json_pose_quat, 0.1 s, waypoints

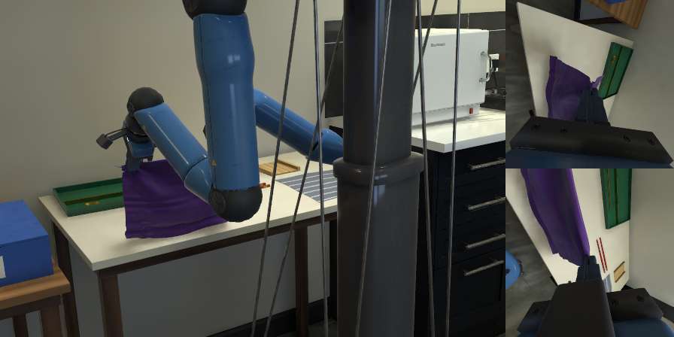R 422 -22 206, 65 -16 -74, 72 -18 67, 2. L 474 189 206, 65 -16 -74, 72 -18 67, 2. Base. Camera -799 895 568, 73 -63 -26, -66 -75 -4
{"right": {"position": [0.422, -0.022, 0.206], "rotation": [0.283, 0.735, 0.576, 0.221], "gripper": 0.002}, "left": {"position": [0.474, 0.189, 0.206], "rotation": [0.284, 0.734, 0.576, 0.221], "gripper": 0.002}, "base": [0.000, 0.000, 0.000]}

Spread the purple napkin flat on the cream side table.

{"right": {"position": [0.444, -0.028, 0.186], "rotation": [0.281, 0.731, 0.580, 0.224], "gripper": 0.000}, "left": {"position": [0.496, 0.183, 0.186], "rotation": [0.281, 0.732, 0.580, 0.221], "gripper": 0.003}, "base": [-0.001, 0.000, 0.000]}
